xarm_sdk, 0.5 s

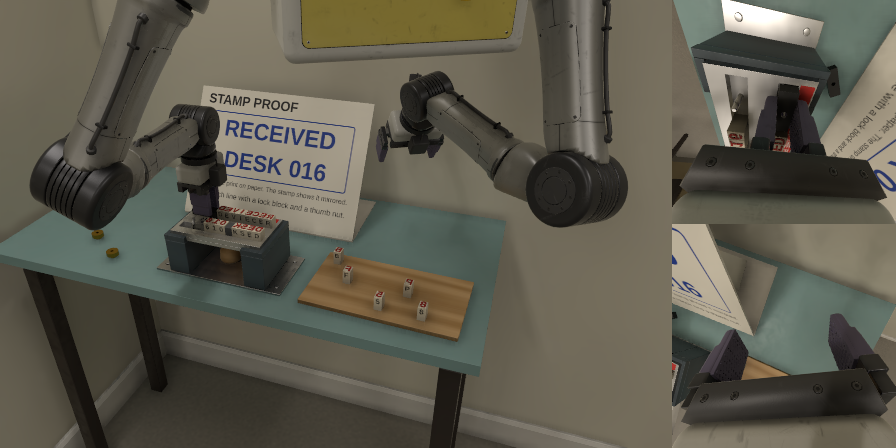R 262 -120 961, 57 0 -82, 0 -100 0, 94. L 277 289 865, 0 0 -100, 86 -51 0, 19. Base. Camera -754 218 1422, 84 -16 -52, -19 -98 0
right.set_servo_cartesian([261.5, -120.1, 961.0, -179.9, -35.1, -0.3])
right.set_gripper_position(850)
left.set_servo_cartesian([277.5, 289.2, 865.5, -179.9, 0.2, 59.5])
left.set_gripper_position(168)
base.move(0.0, 0.0, 0.0)

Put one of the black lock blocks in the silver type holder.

right.set_servo_cartesian([261.6, -120.2, 961.1, -179.9, -35.1, -0.3])
left.set_servo_cartesian([277.2, 289.2, 863.4, -179.9, 0.2, 59.5])
left.set_gripper_position(114)
